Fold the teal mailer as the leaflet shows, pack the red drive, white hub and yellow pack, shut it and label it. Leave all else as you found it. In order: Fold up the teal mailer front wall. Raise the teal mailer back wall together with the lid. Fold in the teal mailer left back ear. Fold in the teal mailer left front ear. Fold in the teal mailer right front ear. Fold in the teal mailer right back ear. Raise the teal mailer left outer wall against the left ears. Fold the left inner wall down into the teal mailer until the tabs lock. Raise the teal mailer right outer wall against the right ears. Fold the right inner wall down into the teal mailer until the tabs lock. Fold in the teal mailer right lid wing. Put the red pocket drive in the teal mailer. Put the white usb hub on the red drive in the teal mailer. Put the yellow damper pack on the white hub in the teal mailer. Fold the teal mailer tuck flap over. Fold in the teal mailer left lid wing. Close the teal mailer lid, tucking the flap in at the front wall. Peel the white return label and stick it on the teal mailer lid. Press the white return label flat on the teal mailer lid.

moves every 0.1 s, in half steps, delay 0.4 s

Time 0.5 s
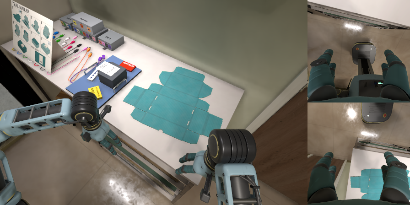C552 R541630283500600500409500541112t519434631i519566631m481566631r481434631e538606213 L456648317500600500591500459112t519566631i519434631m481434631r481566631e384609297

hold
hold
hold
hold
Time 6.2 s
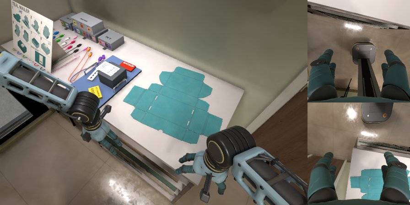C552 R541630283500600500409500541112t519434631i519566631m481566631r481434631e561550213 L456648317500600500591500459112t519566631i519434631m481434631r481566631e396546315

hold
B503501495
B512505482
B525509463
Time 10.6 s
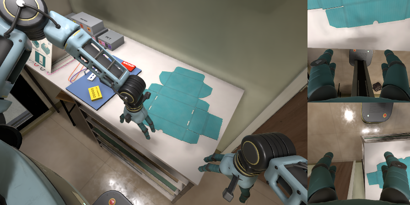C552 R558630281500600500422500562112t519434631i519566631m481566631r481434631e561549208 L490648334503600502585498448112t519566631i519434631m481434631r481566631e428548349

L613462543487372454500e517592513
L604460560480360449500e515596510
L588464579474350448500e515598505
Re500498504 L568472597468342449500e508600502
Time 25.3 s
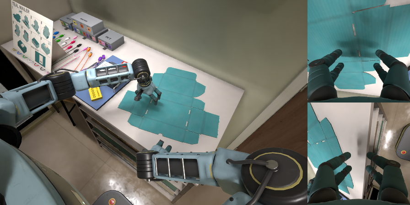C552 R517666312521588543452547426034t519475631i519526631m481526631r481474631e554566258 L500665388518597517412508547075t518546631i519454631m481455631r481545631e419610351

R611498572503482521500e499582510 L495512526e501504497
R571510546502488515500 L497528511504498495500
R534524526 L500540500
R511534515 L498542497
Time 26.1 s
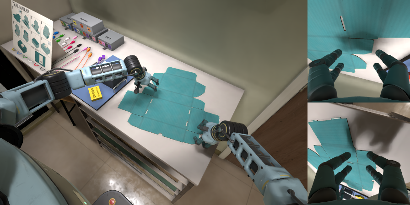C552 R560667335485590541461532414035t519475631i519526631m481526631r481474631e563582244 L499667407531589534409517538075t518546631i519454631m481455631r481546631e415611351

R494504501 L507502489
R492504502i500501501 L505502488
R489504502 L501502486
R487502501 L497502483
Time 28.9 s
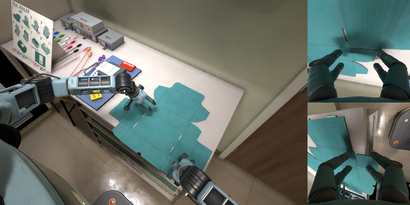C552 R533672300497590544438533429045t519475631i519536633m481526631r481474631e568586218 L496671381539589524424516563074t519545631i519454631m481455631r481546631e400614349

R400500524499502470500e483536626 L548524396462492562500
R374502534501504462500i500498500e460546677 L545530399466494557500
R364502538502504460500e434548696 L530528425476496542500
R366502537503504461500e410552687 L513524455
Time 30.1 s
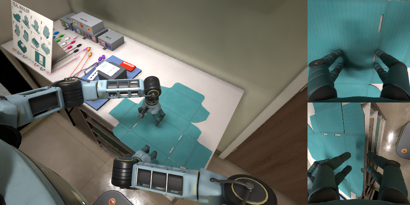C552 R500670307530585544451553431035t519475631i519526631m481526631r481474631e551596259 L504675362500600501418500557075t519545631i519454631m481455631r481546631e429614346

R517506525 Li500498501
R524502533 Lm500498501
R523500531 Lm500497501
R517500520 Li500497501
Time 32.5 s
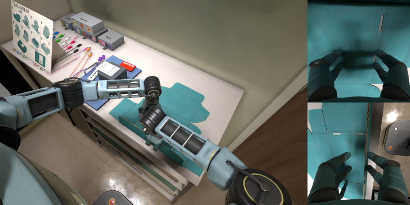C552 R514662328512598514443519420034t519475631i519526631m481526631r481474631e552589261 L504675361500600500418500557075t518546631i519455631m481454631r481545631e429614346

R493496492491500508500t500504500i500499500r500504500
R479488473t500499500m500498500r500501500
R470488460498500501500t500504499i500490498m500490498r500507498
R464494449505500497500
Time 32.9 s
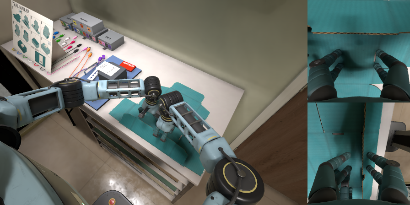C552 R519667335497600495442495419033t519476631i519526631m481526631r481476631e545593267 L504675362500600500418500557075t519546631i519454631m481454631r481545631e429614346

R462502446509500492500t500505499i500491498m500491498r500507498
R467512452511500491500t500505499i500493498m500493498r500506498 Lm500502500r500502500
R473522462509500492500t500505499i500493499m500493499r500507499
R482528473507500496500t500506499i500493498m500492498r500507498
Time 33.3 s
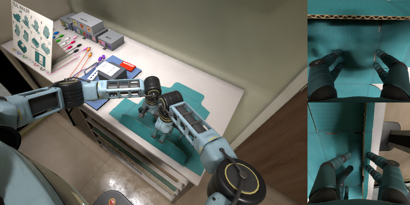C552 R516665331495600492442491419027t519479630i519522630m481523631r481480630e546593267 L504675362500600500418500557075t519546631i519454631m481454631r481545631e429614346

R489530481t500505499i500492498m500492498r500507498
R494522490502500499500t500506499i500492498m500492498r500508498
Rt500506499i500492498m500492498r500508498
Rt500506498i500492497m500492497r500508497 Lt499498501
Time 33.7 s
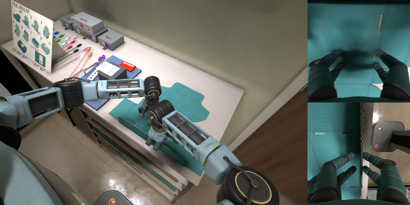C552 R510667324500600499442499419012t519485629i519514629m481514629r481488628e550592263 L504675362500600500418500557075t519546631i519454631m481454631r481545631e429614346

Rt500506498i500491497m500491497r500509497
Ri500490496m500489496r500511496
Rt500506497i500489495m500488495r500512495
Rt500507497i500487494m500487494r500513494 Li500496500r500499500
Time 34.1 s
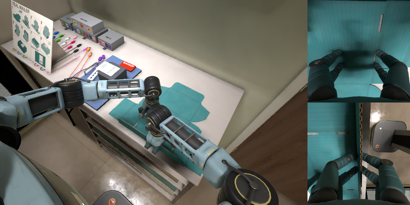C552 R509670323501600500442500419000t519492628i519508627m481508628r481493627e550594262 L504675362500600500418500557075t519546631i519454631m481455631r481545631e429614346

Rm500486493r500514493
Rt500508496i500485492m500485492r500515492 L497502499m500500501
Ri500484492m500484491r500516491 L496480500
R497504495502500499500t500509496i500483491m500483491r500517491 L484454512498500497500t500488500i500511500m500513500r500488500
R490504483502500496500t500510495i500482490m500482490r500518490 L469430530494500490500i500511500m500511500
R475502461508500493500i500481490m500481489r500519489e510494489 L441424562485500479500t501490499i500511500m500511499r500488500
R457502435515498489500t500511494i500481489m500480488r500520488e516490484 L414432599473502462500t501488500i500511500m500512500r500488500
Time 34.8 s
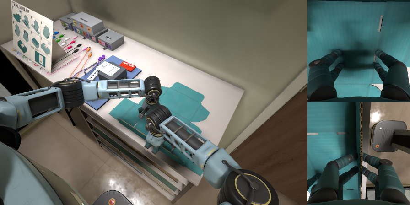C552 R509670323500600500442500419000t519493628i519507627m481508628r481494627e550594262 L504675361500600500418500557077t518545631i519452631m481454631r481546631e429614346

R442500413521498485500t500512494i500479487m500479487r500521487 L407448615469502451500t500488500i500512500m500512500r500488500
R433498400525498483500i500478486m500478486r500522487 L422468604473502446500t500490500i500512500m500512500r500488500
R437498405523498484500t500513493i500477485m500477485r500523486 L445488581482502446500i500512500m500505500r500495500
R449500421520498486500i500476484m500476484r500523485 L466500561488502447500i500506500m500504500r500495500
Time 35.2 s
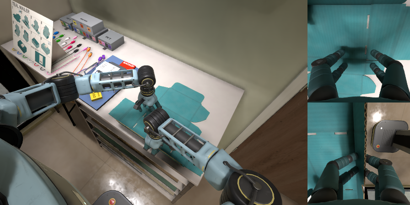C552 R508670320503600503442504419000t519493628i519507628m481508628r481494627e551593261 L498665367507600495418508556056t518534631i519461631m481465631r481535631e423612349

R463504441515498489500t500514492i500476484m500475484r500524484 L477506548491504449500i500502500m500501500r500499500
R474510455511498491500t500515492i500475483m500474483r500525483 L485510539493504453500t500490497i500513496m500515496r500485496
R479516468509500492500t500516491i500474482m500473482r500526482 L491514528495504459500t500499500i500502500m500501500r500499500
R486520476508500493500i500473481m500473481r500527481 L499520519495502468500t500501500i500501500
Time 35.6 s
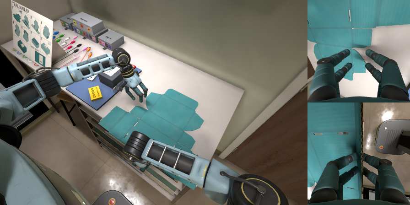C552 R498670306512598516444520420000t519493628i519507628m481507628r481494627e553592258 L487660383535592480426540554032t519523631i519474631m481476631r481524631e405610352

R490520483t500517490i500472480m500472480r500528480 L507528508493502476500
R495514487 L515540498492502482500
R498508492i500471479m500471479r500529479 L517540493493502488500
R500504496 L512528493
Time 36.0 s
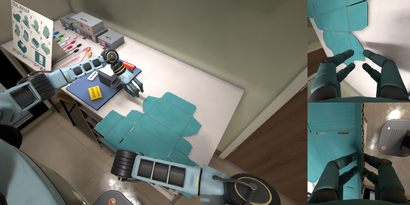C552 R493671299517596524445529422000t519493628i519507627m481507628r481494627e552595259 L485662390556579475440560553020t519518630i519481630m481483630r481517630e399613350

hold
hold
L500500496500500500500
hold
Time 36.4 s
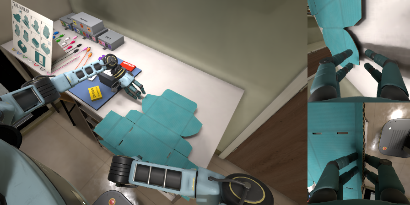C552 R493673297518595525446531422000t519494627i519507627m481507628r481494627e551597260 L487667391564571471447568551027t519522631i519478631m481478631r481522631e403616348

hold
L499498498
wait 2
R500500496
hold
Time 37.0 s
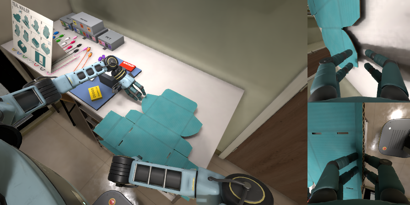C552 R492674298518595525446531422000t519494627i519507627m481507628r481494627e551597260 L488669390564571471448568551027t519522631i519478631m481478631r481522631e404617348

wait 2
L510506501493500504500m500501500r500499500
L521514504488498507500t500496499i500508498m500508498r500492498
L535514496487498505500t500496500i500504500m500505500r500495500
L541510483490500503500t500496500i500504500m500505500r500495500
Rt500516491 L540502474495500499500t500497501i500503501m500503501r500497501
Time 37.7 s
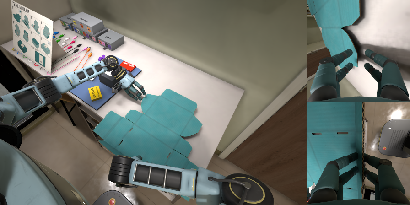C552 R492674297518595525446531422000t519494627i519507627m481507628r481494627e551597260 L488669390564571471448568551027t519522631i519478631m481478631r481522631e404617348

L537500472495500496500t500496500i500504500m500504500r500496500
L530498476496500493500t500496500i500504500m500505500r500496500
L520498483496500493500t500495500i500505500m500505500r500495500
Lt500496500m500505500
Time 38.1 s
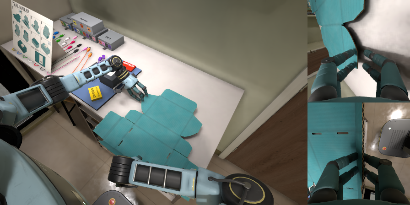C552 R492674297518595525446531422000t519494627i519507627m481507628r481494627e551597260 L492671390563570466446570546019t519518631i519483630m481483631r481517631e412616349

L505500493498502497500t500501500i500504500m500499500r500501500
Li500505500
L501498495499500498500
Lt500492497i500510495m500512495r500487495
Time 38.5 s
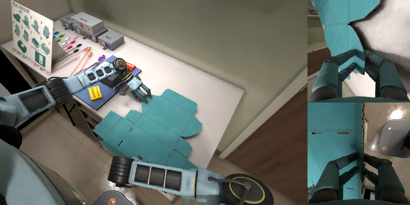C552 R492674297518595525446531422000t519494627i519507628m481507628r481494627e551597260 L497671387564568465448573544011t519514631i519487631m481488631r481513631e415617348

Lt500481492i500523486m500527486r500472486
Lt500473485i500534474m500538474r500461474
L499500498i500536472r500464475
Lt500479488
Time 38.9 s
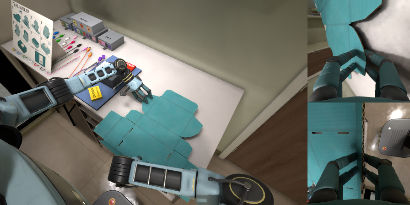C552 R492674297518595525445531422000t519494627i519507628m481507627r481494627e551597260 L498671386565566463449574544008t519515631i519491631m481487631r481515631e416617348

Lt500480488
hold
R504498500498498501500 L501490495506502490500
R513492502493500504500 L509474488512504472500
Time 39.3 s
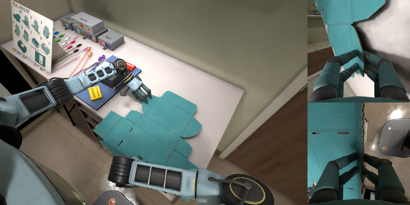C552 R492674297518595525445531422000t519494627i519507627m481507628r481494627e551597260 L498671386566566463449575543000t519508628i519493629m481495629r481509630e416617347

R521486504490500506500t500515492i500471478r500529478 L512456481519508454500
R526484508488500507500 L514444476525510444500
R524484514 L507440477529514439500
R523486519e509480495 L501436478533516437500
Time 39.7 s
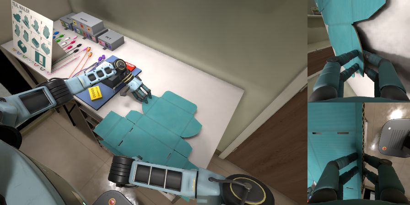C552 R493673297517595525445530422000t519494627i519507628m481507628r481494627e551597259 L498670386567564464451575544000t519508628i519493629m481495629r481509630e415617347

R523488528500498500500e504480500 L494434482537520432500t500481490r500466475
R525492534503498498500 L493432483540524430500
R525494539507498496500 L489436481545528430500
R526494540512498493500 L489442477549530434500
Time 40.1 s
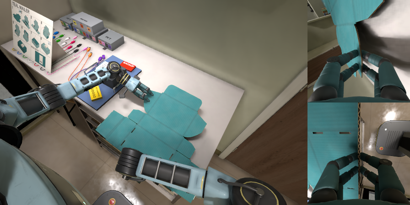C552 R496671299514597519444523421000t519494628i519506627m481506627r481494627e554595257 L500662384582547467478579557000t519507628i519494629m481495629r481508629e407622344

R526494540516498488500i500472479r500531476 L484448468555532435500t500483491i500535472m500532475r500467477
R525496539521498485500 L478454458560532437500
R523498535527498482500t500516491i500472480m500473481 L470462448562532440500m500533474r500468478
R520500530531498477500 L465468440566532443500
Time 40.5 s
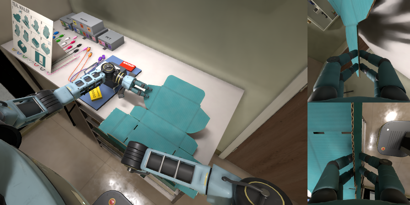C552 R500671304515597520444525421000t519493628i519506627m481506627r481493628e555592256 L499650382591521464514566574000t519506627i519493630m481495629r481507629e404626341

R518502527533498476500 L460480435568534446500
R516504523534498475500 L458494432568536451500
R514506520535498477500i500473481m500475483r500533474e484512516 L457510430571536454500e492514486
R509508516534498478500 L457524426573534458500t500484491i500535471m500534473r500470479
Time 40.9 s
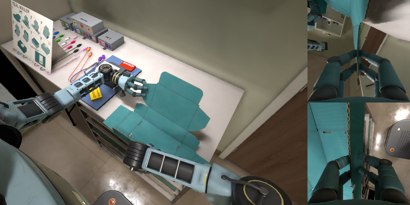C552 R504670310522593530447537424000t519493628i519506626m481505626r481493628e554592257 L495643376588504453544529585000t519506628i519493630m481494629r481506628e405628339

R506508510530498480500 L453536423576532460500
R504508507525498483500 L452550422578528464500
R503508505518498487500i500474483m500476484r500534473 L455558427573524467500m500535472r500472481
R502506503513498490500 L462560434563518473500
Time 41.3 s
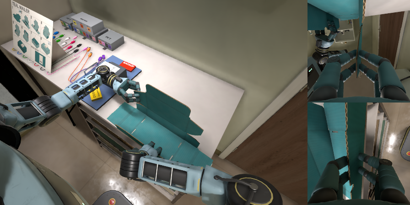C552 R507670313533582546453557432000t519493629i519505626m481504626r481492629e553594259 L488642366579501439560482578000t519506628i519494630m481493630r481505628e403630336

L471556447551514480500
R500504504 L483546459538510489500t500484492m500536471r500473483
L492530475t500492497i500520488m500521488r500486493
R499504503500498500500t500518490i500475484r500534472 L502510487504502502500t500500501i500499500m500501500r500501500
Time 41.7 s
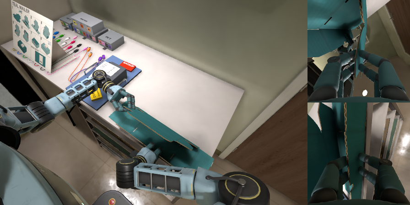C552 R507671314540573556458568440000t519492629i519505626m481504626r481492629e550596261 L479650354571512431561441552000t518506627i519494630m481493630r481505627e397633332

R498502501496498505500 L512486505483496507500t500502501i500498500m500499500r500503501
R497502499491498508500 L522460522464488514500t500504500i500496499m500498499r500506501
R496500498484498512500 L531442537448482519500t500513501i500487499m500490499r500514502
R496498498479498515500 L537436548439476522500t500525503i500478499m500481499r500526503
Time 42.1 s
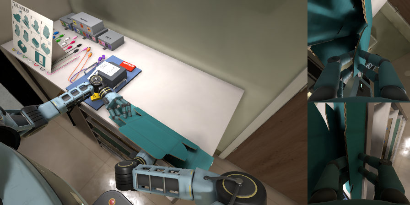C552 R507671314541571557459570442000t519492629i519505626m481504626r481492629e550597261 L476656349569521431558427536000t518506627i519493630m481491630r481504627e391634328

R500496500466500522500 L542440559431472524500t500527503i500482500m500482500r500522503
R503494505455500531500 L547448568427466529500t500514502i500489500m500489500r500519502
R508492509446500538500 L551460575425462534500t500502501i500497501m500496501r500512502
R510492513443500540500e514468492 L555474579425456539500r500509501e523496507
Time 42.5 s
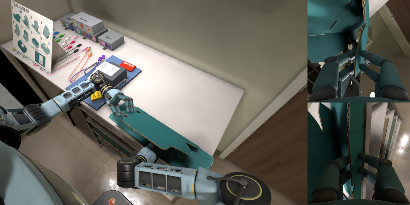C552 R507671314538576553457565438000t519493628i519505626m481505626r481492628e551596260 L479650353572512432560440553012t518513628i519485630m481485630r481512628e393634329

R511492515446500538500i500473481 L549486580434456541500r500503501
R508494514451500535500 L536494578449460539500t500498500r500497500
R507494512458500531500 L510498580477470536500t500499500
R505496509463500528500 L477504583514484536500r500495500
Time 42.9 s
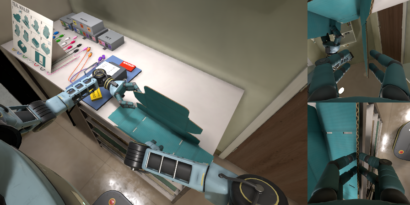C552 R508670314524592532448540425000t519493628i519506627m481506627r481493627e554592258 L487642365583500444554477581044t518531631i519471631m481471631r481534631e397632332

R504498507468500525500t500516491m500473482 L455510577542492540500m500501500r500498500
R501498506473500521500 L452516561560498544500m500500499r500496500
R502498503480500517500 L464522537564500550500t500496500i500503500m500504500r500495500
R501500502485500511500 L481530516561502557500r500495500
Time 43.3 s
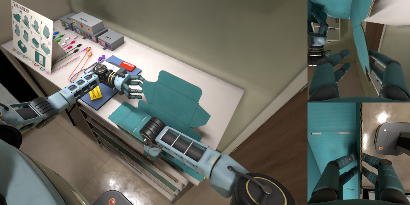C552 R509670316506600506443508418000t519493628i519506627m481506628r481494627e554590258 L492641378592507461538509592041t518529631i519471631m481471631r481533631e399631335

R502500499 L493540500555504567500t500498499i500504499m500504499r500496499e482464524
Ri500472480m500472480 L498552489553504575500t500491498i500514497m500514497r500486497e500466528
L499562482550504586500t500499500i500501500m500501500r500498500e522468529
L496572477550504594500t500501501m500498501
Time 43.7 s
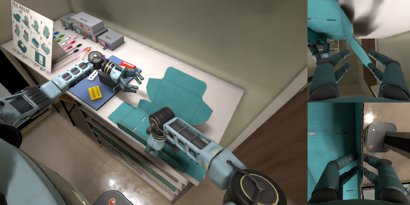C552 R509669317494599491443489419000t519494628i519506627m481507628r481494627e552591260 L485645388586540470537490592039t518528631i519472631m481472631r481529631e394623342

L495562480541502582500
L495538487528500556500
hold
L498504497i500499500
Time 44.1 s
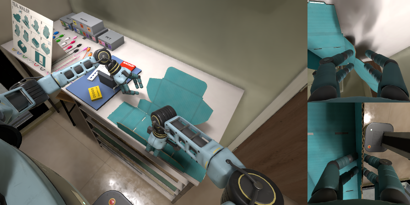C552 R509670317493599488443486419000t519494628i519507628m481507628r481494627e551592261 L484655387559579485546481587026t518522630i519480630m481480630r481522630e392617346

hold
hold
hold
hold
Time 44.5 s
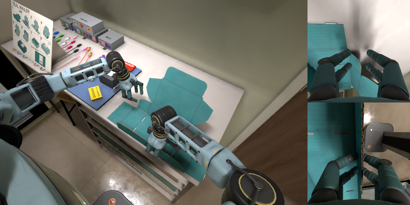C552 R509670317493599488443486419000t519494628i519506628m481507628r481494627e551592261 L483662386533595498552483584034t518526631i519475631m481475631r481525631e398615349

L501498497
L502498496
hold
hold
L501498497
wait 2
L511520487510500508500
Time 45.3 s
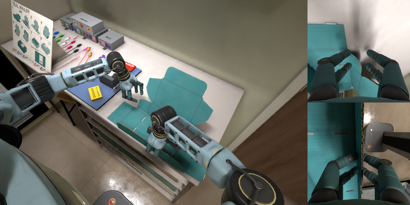C552 R509670317493599488443486419000t519494628i519506628m481507628r481494627e551592261 L483662386532595499552484584034t518526631i519475631m481475631r481525631e399615349

L519542477517498518500
L519546468518498519500
L511534463514498515500
L491516449
L476506435
Rt500515492r500531475 L473502418501500502500
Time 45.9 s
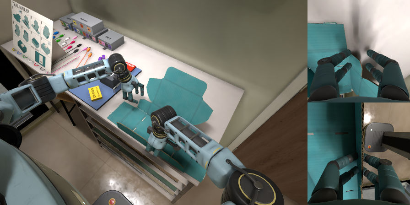C552 R509670317493599488443486419000t519494628i519506628m481507628r481494627e551592261 L484665384529596502553483583035t518526631i519475631m481475631r481525631e400616348

L488500408502502503500
L515502408500502504500
L542500417501502506500r500497500
L565502432r500496499
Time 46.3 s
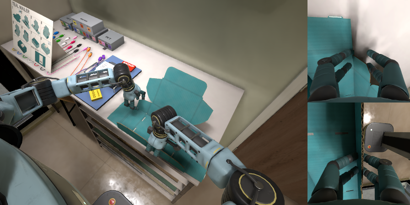C552 R509670317493599488443486419000t519494628i519506627m481507628r481494627e551592261 L484669378522597508553481583035t518526631i519475631m481475631r481527631e400617347

L573506446499502505500
L564512463
L551512477499500503500r500499500
L532510488
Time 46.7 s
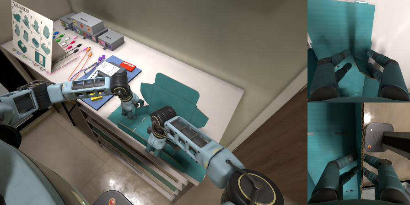C552 R509670317493599488443486419000t519494628i519507628m481507628r481494627e551592261 L485670364521597509553481582035t518526631i519475631m481475631r481526631e398620345

R499498498500498500500 Lr500501501
L497498499
L476488502498502501500r500502501
L442472508495502503500r500502501
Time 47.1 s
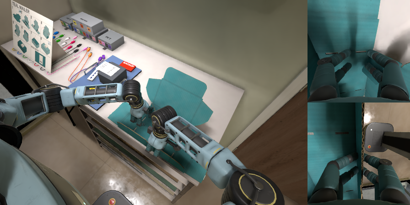C552 R509670317493599488443486419000t519494628i519507628m481507628r481494627e551592261 L495671357518598508554483582035t518526631i519475631m481474631r481523630e409622344

L410456513490502506500r500503500
L387444513485502511500
Rm500472479 L377440507480502517500
L381442495477502520500r500501500
